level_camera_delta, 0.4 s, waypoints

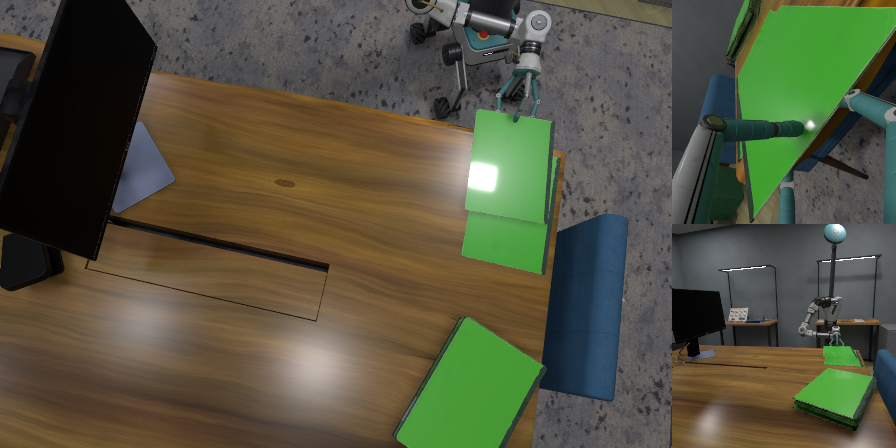R 562 1397 680, -17 30 -94, 5 95 29, 54, tips 0 16 187, 34 24 200, -34 24 200. Base. Camera 1418, 1 97 25, 100 -1 0

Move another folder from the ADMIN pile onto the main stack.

R499473499498500501508t500518488i500495500m500495500 B500500500
